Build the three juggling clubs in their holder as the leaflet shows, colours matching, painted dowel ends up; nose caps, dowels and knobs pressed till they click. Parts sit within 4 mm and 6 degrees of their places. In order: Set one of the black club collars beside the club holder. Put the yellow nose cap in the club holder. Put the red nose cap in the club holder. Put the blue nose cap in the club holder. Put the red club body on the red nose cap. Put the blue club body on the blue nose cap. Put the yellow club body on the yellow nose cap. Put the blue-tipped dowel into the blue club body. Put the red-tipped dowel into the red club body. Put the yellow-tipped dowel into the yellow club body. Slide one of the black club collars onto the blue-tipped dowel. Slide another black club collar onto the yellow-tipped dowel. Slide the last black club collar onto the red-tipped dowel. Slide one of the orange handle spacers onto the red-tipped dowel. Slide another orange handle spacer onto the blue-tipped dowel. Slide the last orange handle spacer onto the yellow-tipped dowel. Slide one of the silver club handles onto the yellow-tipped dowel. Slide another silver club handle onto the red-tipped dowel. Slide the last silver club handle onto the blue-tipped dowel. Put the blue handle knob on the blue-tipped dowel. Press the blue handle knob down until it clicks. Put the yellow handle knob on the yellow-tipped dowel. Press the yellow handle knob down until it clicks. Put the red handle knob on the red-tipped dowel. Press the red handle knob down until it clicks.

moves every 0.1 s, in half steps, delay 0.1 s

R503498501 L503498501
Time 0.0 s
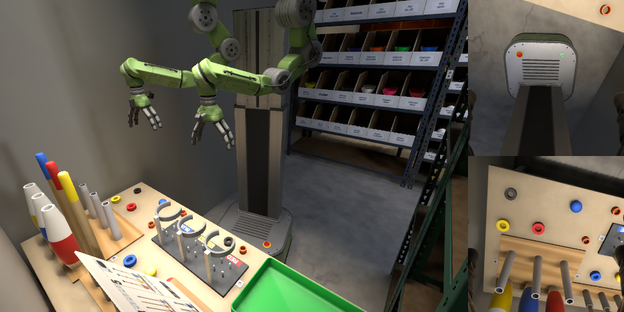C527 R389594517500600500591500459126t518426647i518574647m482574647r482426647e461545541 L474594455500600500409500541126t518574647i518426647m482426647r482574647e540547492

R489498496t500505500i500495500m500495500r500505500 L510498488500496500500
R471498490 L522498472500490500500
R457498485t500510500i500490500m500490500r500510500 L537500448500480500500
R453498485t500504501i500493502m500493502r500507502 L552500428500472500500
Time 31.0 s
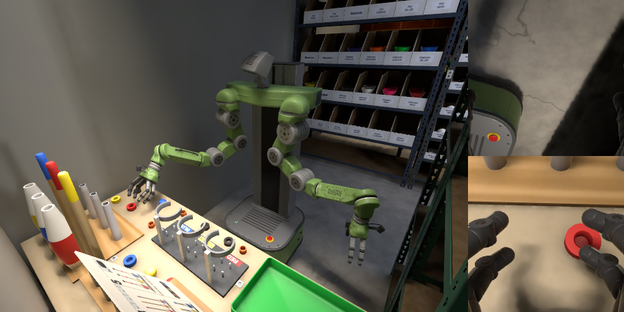C527 R371671480452561437420500560061t518461647i518538647m482539647r482461647e463661555 L617712428500600500466500406126t518574647i518426647m482426647r482574647e575664491

R408506549487512511500
R408506549489512510500
R410504548489512510500
R414504547491510509500
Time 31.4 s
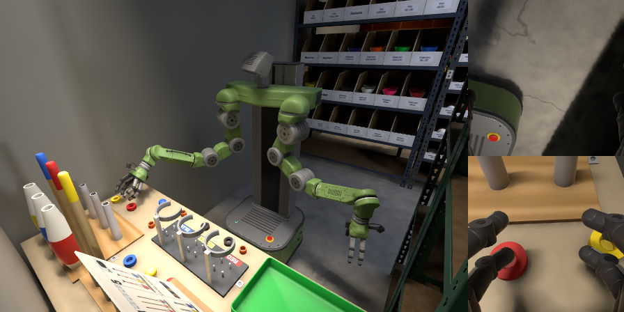C527 R350672491443552436425501567061t518461647i518538647m482539647r482461647e454662557 L617712428500600500466500406126t518574647i518426647m482426647r482574647e575664491

R427502538493508508500
R443500530494506505500
R469500518495504504500
hold
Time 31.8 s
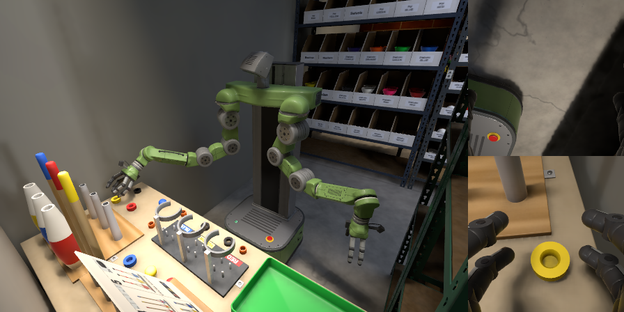C527 R337672498439547436428501569061t518461647i518538647m482539647r482461647e448661558 L617712429500600500466500406126t518574647i518426647m482426647r482574647e575664491

hold
hold
hold
hold
R502500499
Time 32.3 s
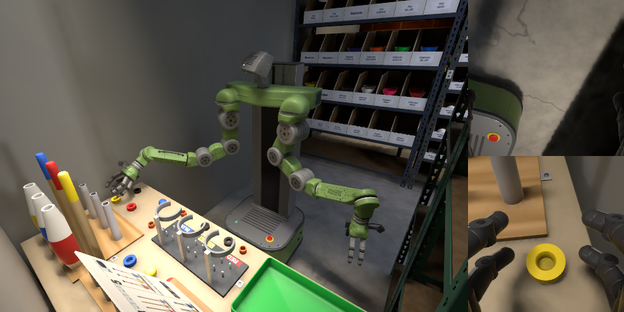C527 R337673498438546436428500570061t518461647i518538647m482539647r482461647e448661558 L617712429500600500466500406126t518574647i518426647m482426647r482574647e575664491

R504500498
hold
hold
hold
R496522497t500502500i500497500m500497500r500503500
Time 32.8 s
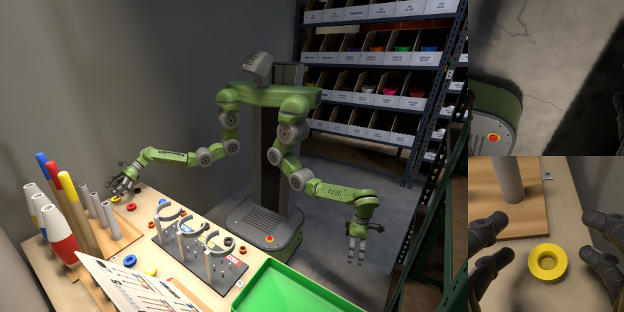C527 R338673497438546436428500570061t518461647i518538647m482539647r482461647e448661558 L617712429500600500466500406126t518574647i518426647m482426647r482574647e575664491

R495544494502500499500t500506499i500492499m500492499r500508499
R496544495t500504500i500496500m500496500r500504500
R496530497t500504499i500495499m500495499r500505499
R499514498t500501500i500498500m500498500r500501500
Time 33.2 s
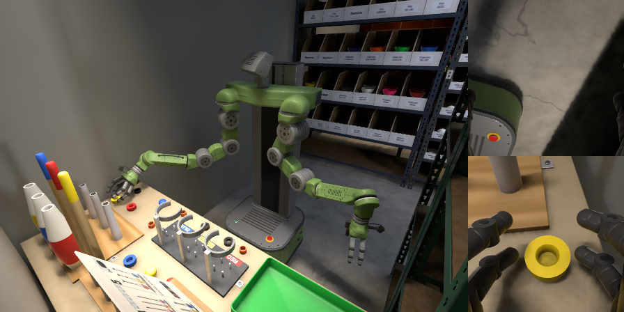C527 R336682496439547437428500570051t518466646i518533646m482534646r482467646e448663557 L617712428500600500466500406126t518574647i518426647m482426647r482574647e575664491

R500504500t500504500i500495500m500495500r500504500
Rt500504501r500504501
Rt500504501i500496501m500496501
Rt500504500i500496500m500495500r500504500
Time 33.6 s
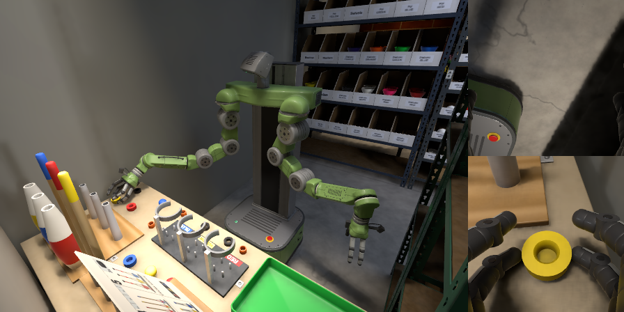C527 R336682496439547437428500570042t518470647i518529647m482530647r482470647e448663557 L617712429500600500466500406126t518574647i518426647m482426647r482574647e575664491

Rt500501500i500499500m500499500r500502500
Rt500503499i500494498m500494498r500507498
Rt500505499i500492498m500491498r500510498
Rm500491498
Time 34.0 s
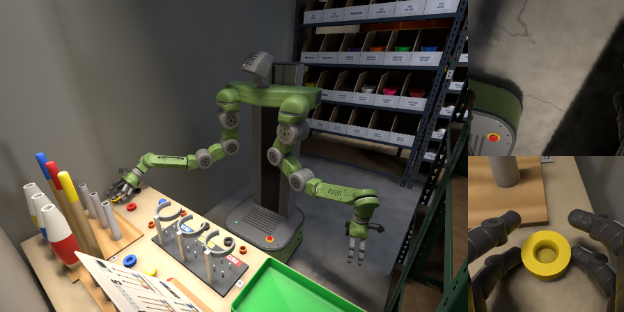C527 R336682496439547437428500570036t518473646i518525646m482529647r482471646e448663557 L617712429500600500466500406126t518574647i518426647m482426647r482574647e575664491

Rt500503499m500491498r500509498
R503496501t500502499i500496499m500489497r500511497
R506478499t500498501i500506502m500497500r500503500
R514456493m500496500
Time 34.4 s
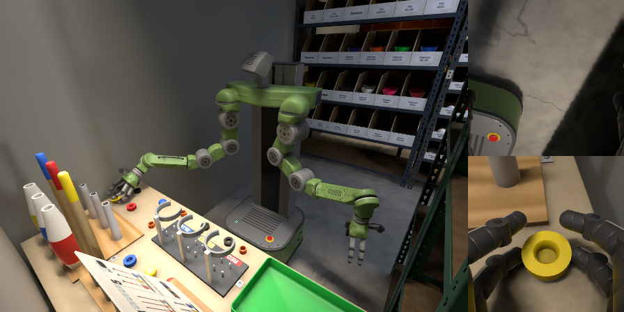C527 R337682496439547437428500570025t518477645i518518645m482528646r482472646e448663557 L617712429500600500466500406126t518574647i518426647m482426647r482574647e575664491

R535440481r500504501
R558436467m500494500r500505500
R569438459
R574440455m500493499r500506499
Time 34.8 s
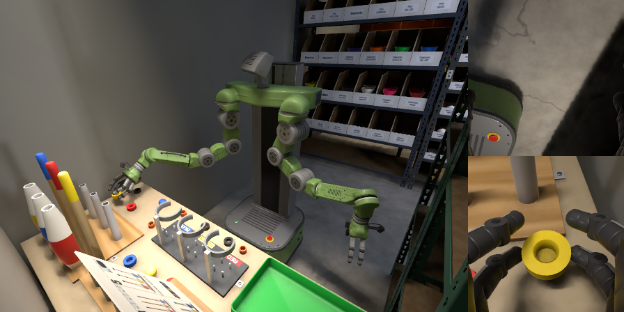C527 R346669491438547437429500570034t518475646i518525647m482529647r482471648e454661556 L617712429500600500466500406126t518574647i518426647m482426647r482574647e575664491

R576442454r500507499
R577444453498498501500m500492498r500508498
R579448452498496501500
R579448452500496500500m500491498r500508498
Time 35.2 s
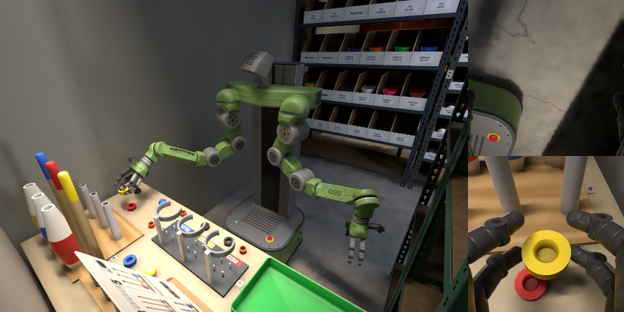C527 R362657481438546436428500570035t518475646i518525647m482528648r482472647e463660555 L617712428500600500466500406126t518574647i518426647m482426647r482574647e575664491

R579448452499496498500m500491497r500509498
R579450452499494498500m500490497
R579452452500494500500r500510497
R579452452500494500500m500489497e514488484
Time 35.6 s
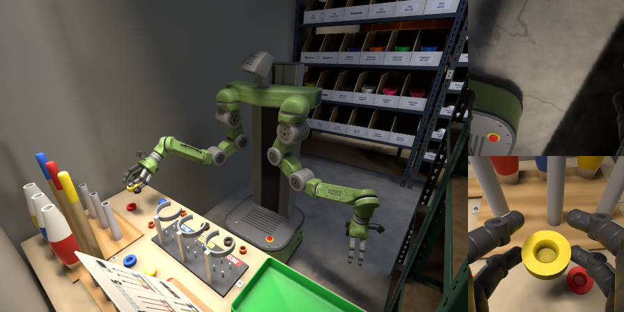C527 R379646470440546435426500567035t518475646i518525647m482528647r482472647e468657552 L617712428500600500466500406126t518574647i518426647m482426647r482574647e575664491

R581454451500492500500r500511497e508498476 Le500498500
R582454453500492500500e508496476
R582458453499490498500m500488497r500512497e511490477
R584462452499490498500e508494471 Le500498500
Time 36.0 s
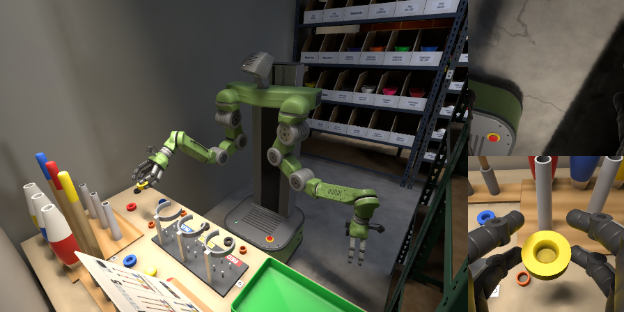C527 R397636459443546432423500564035t518475646i518525647m482528647r482472647e471656548 L617712428500600500466500406126t518574647i518426647m482426647r482574647e575664491

R586468453500490500500m500487497r500513497e512498470 Le500496500
R590476456500490500500
R593486459500490500500m500486496
R595498462500492500500r500514497
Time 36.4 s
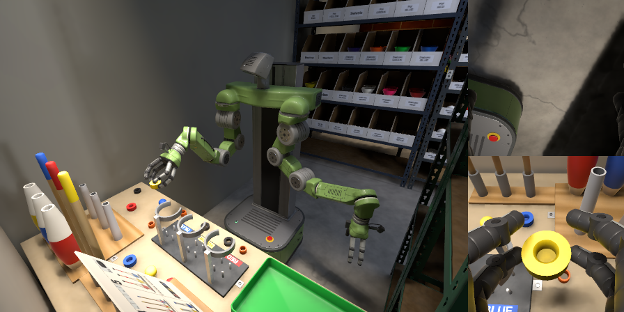C527 R417630449448546428419500558035t518475646i518525647m482528647r482472647e475655543 L617712428500600500466500406126t518574647i518426647m482426647r482574647e575663491

R593516468499494498500
R591534473m500485496r500515496
R585550478
R579562484500498500500r500516496
